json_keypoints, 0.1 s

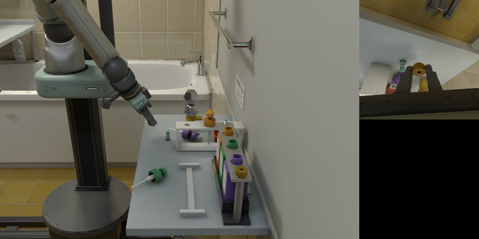R 282 337 64, -21 45 -87, -90 -43 0, 26. Camera 1324 417 572, -90 1 -44, 1 100 0
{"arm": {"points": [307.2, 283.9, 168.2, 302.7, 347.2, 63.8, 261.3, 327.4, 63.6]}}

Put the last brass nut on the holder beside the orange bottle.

{"arm": {"points": [336.9, 302.1, 198.2, 334.0, 364.5, 93.8, 296.9, 349.8, 93.7]}}
